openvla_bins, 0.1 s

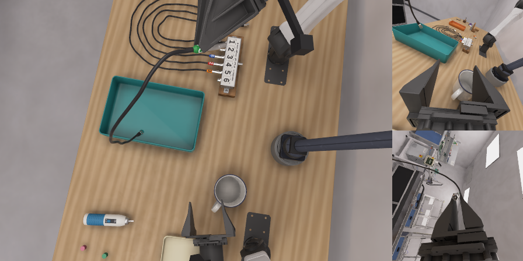R 11 -108 337, -73 66 -17, 42 23 -88, 10. L 24 183 660, -6 -94 33, 99 -11 -13, 75. Camera 1628, -1 -17 -99

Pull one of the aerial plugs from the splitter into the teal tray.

128 128 128 128 128 128 1 128 128 128 128 128 128 255
